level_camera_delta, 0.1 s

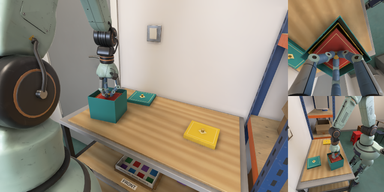R -157 298 650, -3 100 3, -100 -3 -2, 8, tips 0 -11 146, 10 6 146, -11 6 146. Base. Camera 417, 1 43 90, 100 -3 0

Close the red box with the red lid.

R499504502495500497492t500515491i481489487m519489487
